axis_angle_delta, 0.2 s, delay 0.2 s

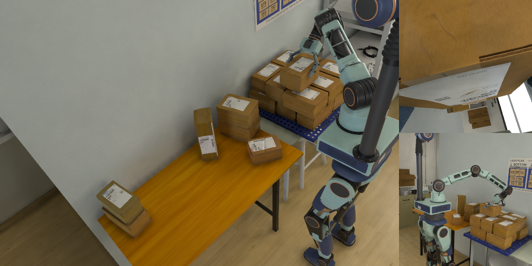R 478 -257 1007, 0 71 -71, -100 1 0, 135. Base. Camera -332 1011 2027, 60 -41 -68, -67 -72 -16

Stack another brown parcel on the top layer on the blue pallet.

position: -0.1 0.0 -1.4; rotation: -0.93 -0.35 -0.12 0.3; gripper: 12.9
base: 0.0 0.0 0.0
